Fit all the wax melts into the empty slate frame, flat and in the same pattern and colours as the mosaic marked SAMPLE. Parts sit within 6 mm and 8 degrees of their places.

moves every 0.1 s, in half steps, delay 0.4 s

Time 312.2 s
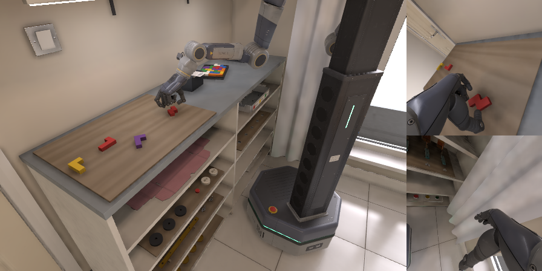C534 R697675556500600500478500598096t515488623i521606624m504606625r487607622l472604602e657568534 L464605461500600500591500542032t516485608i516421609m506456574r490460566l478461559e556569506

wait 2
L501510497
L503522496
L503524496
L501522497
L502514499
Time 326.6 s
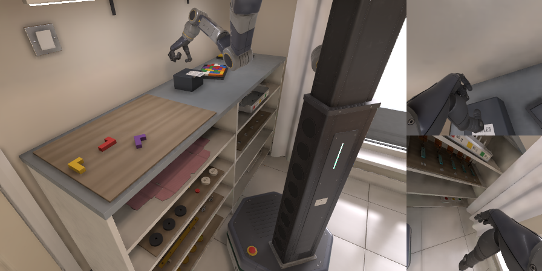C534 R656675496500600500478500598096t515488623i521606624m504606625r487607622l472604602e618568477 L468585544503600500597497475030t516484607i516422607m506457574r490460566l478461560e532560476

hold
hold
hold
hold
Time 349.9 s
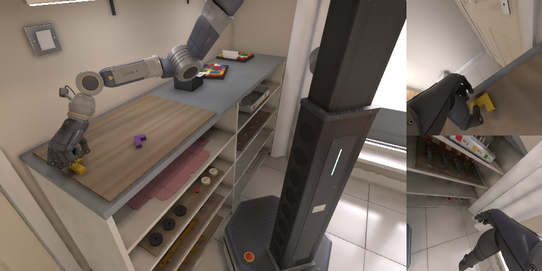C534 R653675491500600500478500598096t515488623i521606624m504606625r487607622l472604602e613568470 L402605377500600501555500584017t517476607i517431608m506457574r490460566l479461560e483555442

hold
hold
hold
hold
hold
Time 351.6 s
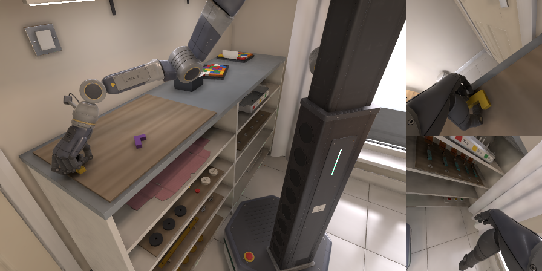C534 R653675491500600500478500598096t515488623i521606624m504606625r487607622l472604602e613567470 L402611378500600500555500584017t517476607i517431608m506457574r490460566l479461560e484556441

Li501505500
Lt500498500i500505500
Li500505500
Lt500498500i501505500
Lt500501499i500501499
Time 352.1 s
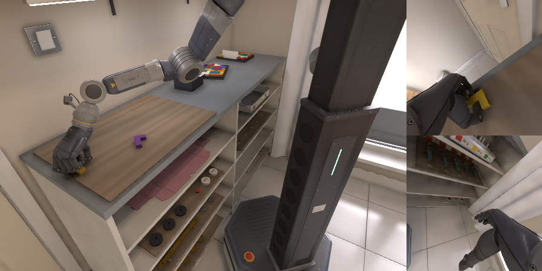C534 R653675491500600500478500598096t515488623i521606624m504606625r487607622l472604602e613567470 L403611378500600500555500584011t518472607i518435608m506457574r490460566l479461560e484556441

Lt500498498i500503498m500500499r500500499l500499499
Lt501495497i501505497m500500497r500500497l501500497
Lt500493497i501507497l501500497
L504488498t500494498m500500497r500500497l501500497
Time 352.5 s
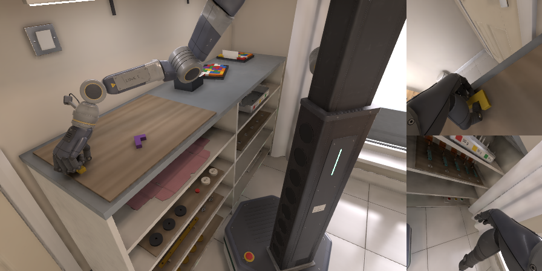C534 R653675491500600500478500598096t515488623i521606624m504606625r487607622l472604602e613567470 L403611378500600500555500584007t518470607i518439609m506457574r490460566l479461560e484556441

L504468498t500493497i501509496m500500497r500500497l501500497
L502454499m500500497r500500497
L502452499i502509496m500500497r500500497l500500498
L502462499
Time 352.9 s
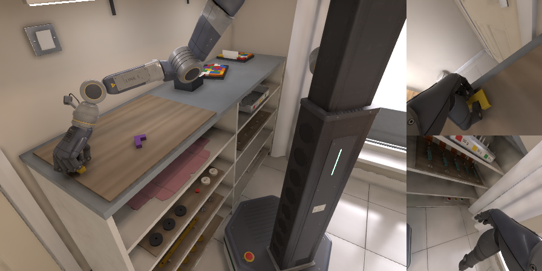C534 R653675491500600500478500598096t515488623i521606624m504606625r487607622l472604602e613567470 L403611378500600500555500584006t518469606i518439608m507457572r490460563l479461557e484556441

Lm500500497r500499497l500500498
hold
Li501509495m500500497l500499498
hold
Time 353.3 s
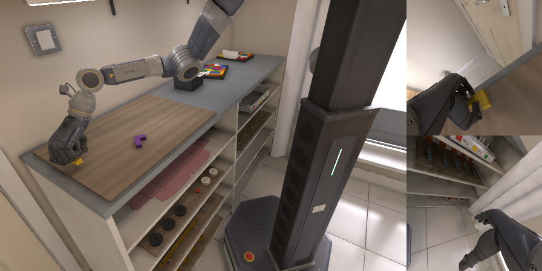C534 R653675491500600500478500598096t515488623i521606624m504606625r487607622l472604602e613567470 L403602378499600500555500584006t518469606i518439608m507457568r490460560l479461554e483556442

Lm500499498r499499499
B501499500
Lm500499499r499499499l500499499 B505495500
B513487500
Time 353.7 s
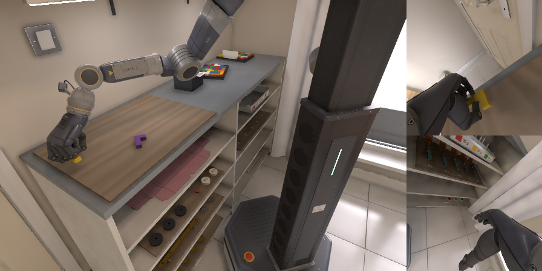C534 R653675491500600500478500598096t515488623i521606624m504606625r487607622l472604602e613567470 L403601378500600500555500584006t518469607i518439608m507457565r491459557l479460552e483555442

B522477500
L506492508m500499499r500498499l500499500 B530469500
B536463500
B540458500
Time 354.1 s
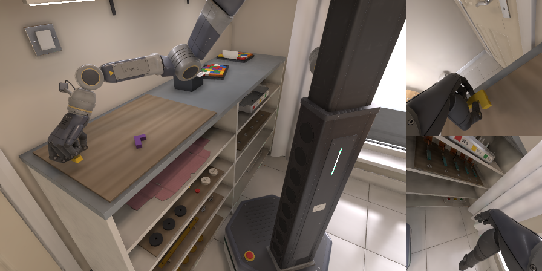C534 R654675493500600500478500598096t515488623i521606624m504606625r487607622l472604602e614568471 L403602379500600501555500584007t518469607i518439608m507456563r490459557l478459551e484555443

B542456500
B541458500
B539461500
B534465500
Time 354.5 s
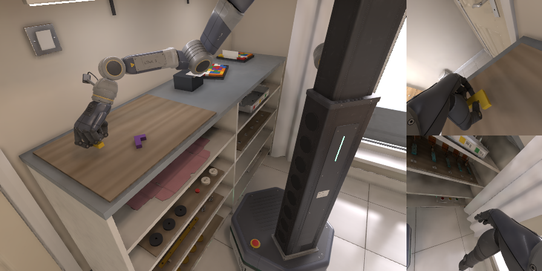C534 R665675510500600500478500598096t515488623i521606624m504606625r487607622l472604602e624568485 L415601396500600500555500584007t518469607i518439608m507455562r490457556l478458551e494555459

B528471500
B520479499
B511488499
L499504494502500499500
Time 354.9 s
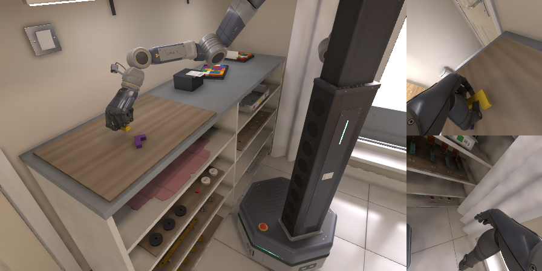C534 R678675530500600500478500598096t515488623i521606624m504606625r487607622l472604602e638567508 L428601416500600500555500584007t518469607i518439608m507455562r490457556l478458551e508555480

L497504493
hold
hold
hold
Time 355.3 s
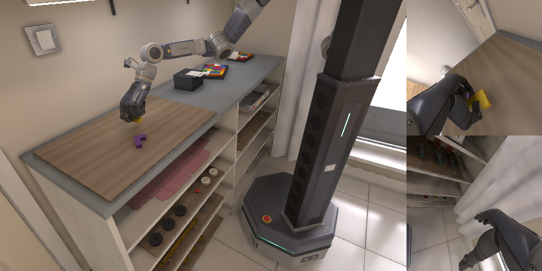C534 R686676541500600499478501598096t515488623i521606624m504606625r487607622l472604602e646568519 L436600428499600500555500584007t518469607i518439608m507455562r490457556l478458551e515555492

hold
hold
hold
hold
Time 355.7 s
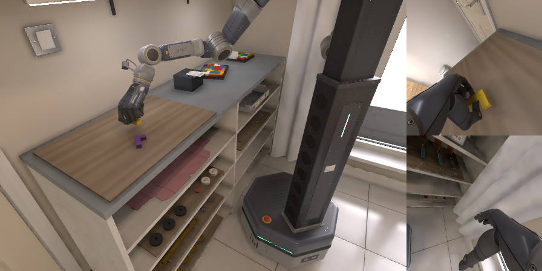C534 R685675540500600500478500598096t515488623i521606624m504606625r487607622l472604602e645568519 L435601427500600501555499584007t518469607i518439608m507455562r490457556l478458551e515555492

hold
L505496515500502500500
L510494535500506500500
L514492556500510500500
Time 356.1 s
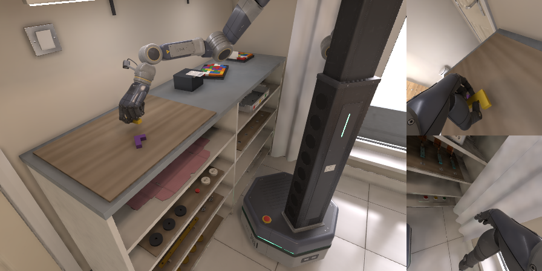C534 R685675540500600500478500598096t515488623i521606624m504606625r487607622l472604602e646568519 L435601427500600501555500584007t518469607i518439608m507455562r490457556l478458551e515555492

L518492574500514500500
L520494591500518500500
L522496600500518500500
L524496604500518500500
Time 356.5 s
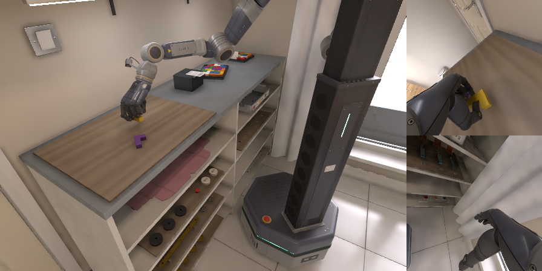C534 R685675540500600500478500598096t515488623i521606624m504606625r487607622l472604602e645567519 L436600432500600500557500582007t518469607i518439608m507455562r490457556l478458551e517556494

L527496605501520502500
L527498605503520501500
L528498602502520499500
L528496602502520499500
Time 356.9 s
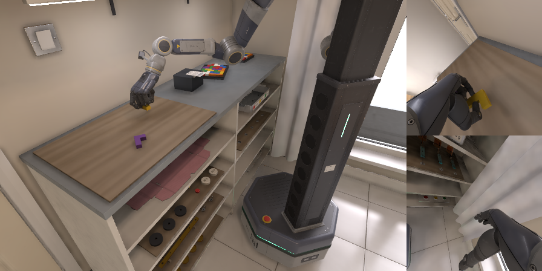C534 R685675540500600500478500598096t515488623i521606624m504606625r487607622l472604602e645567519 L440599454499600500568501574007t518469607i518439608m507455562r490457556l478458551e529561500

L528494604502518499500
L529484601500518500500
L530474599500520500500
L531464596502520499500
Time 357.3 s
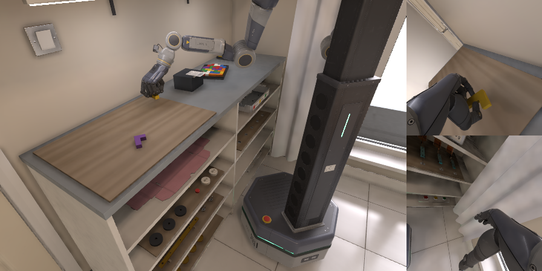C534 R685675540500600500478500598096t515488623i521606624m504606625r487607622l472604602e645567519 L445599474499600500577501564007t518469607i518439608m507455562r490457556l478458551e542566501

L532458593502518499500
L535462594500518500500
L536472596500518500500
L538484597500520500500
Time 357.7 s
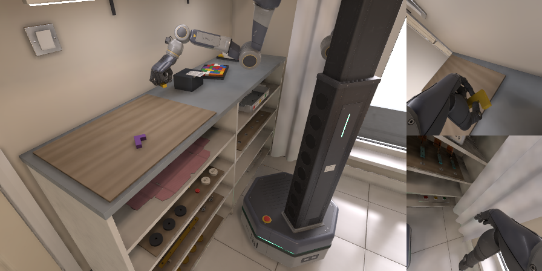C534 R685675540500600500478500598096t515488623i521606624m504606625r487607622l472604602e645567519 L452595500499600500587501550007t518469607i518439608m507455562r490457556l478458551e550567501

L541492598500520500500e517494521
L542498600502520499500
L544500599502520499500
L546498595500520500500
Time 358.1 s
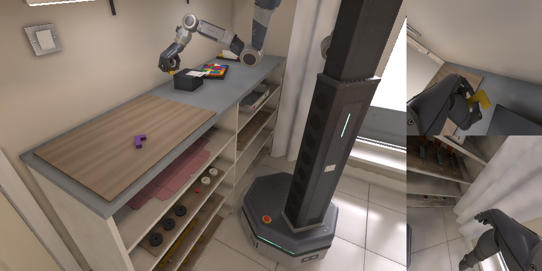C534 R685675540500600500478500598096t515488623i521606624m504606625r487607622l472604602e645567519 L459588522498600500593502537007t518469607i518439608m507455562r490457556l478458551e552567504

L548498594500520500500
L548500594502520499500
L550506594502520499500
L551516591500520500500t499494497i502510494
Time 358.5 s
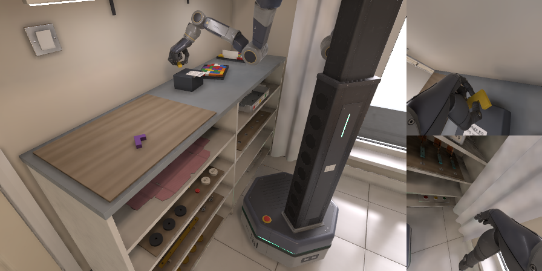C534 R685675540500600500478500598096t515488623i521606624m504606625r487607622l472604602e645568519 L469588545498600500597502522007t518469607i518439608m507455562r490457556l478458551e556565508

L550528589500518500500
L551536586503518501500
L552540584503520501500
L549538583500518500500
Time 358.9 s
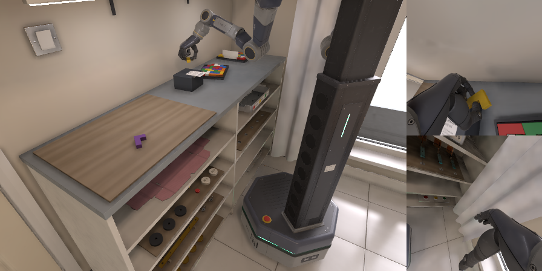C534 R685675540500600500478500598096t515488623i521606624m504606625r487607622l472604602e645568519 L480589567498600501600502507007t518469607i518439608m507455562r490457556l478458551e558563513

L549532583500518500500
L547524575503516501500
L540520560503514501500
L527514542502510499500
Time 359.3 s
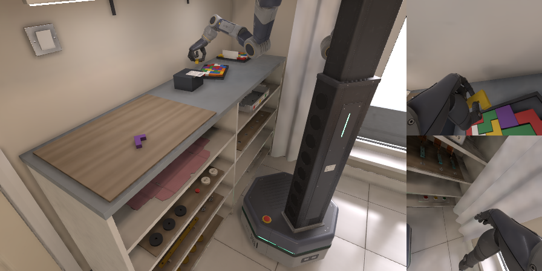C534 R685675541500600500478500598096t515488623i521606624m504606625r487607622l472604602e645568519 L489596584498600501600502494007t518469607i518439608m507455562r490457556l478458551e560561517

L518508527502506499500
L508504512
L503500501500502500500
hold
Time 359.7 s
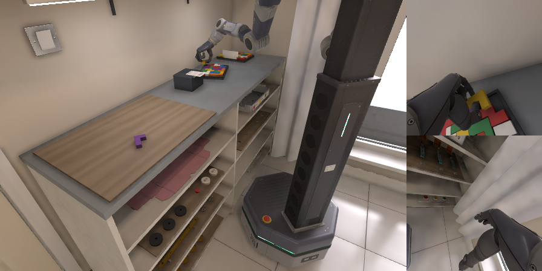C534 R686675541500600500478500598096t515488623i521606624m504606625r487607622l472604602e645568519 L500603602498600501598502481007t518469607i518439608m507455562r490457556l478458551e560556523

hold
hold
hold
L498498496
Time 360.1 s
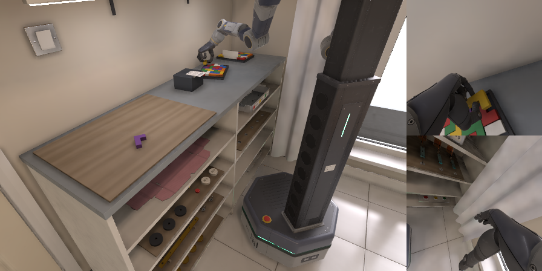C534 R686675540500600500478500598096t515488623i521606624m504606625r487607622l472604602e645568519 L502604605498600501598502479007t518469607i518439608m507455562r490457556l478458551e560555525

hold
hold
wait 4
L503504501502502499500
L504508505501502497500
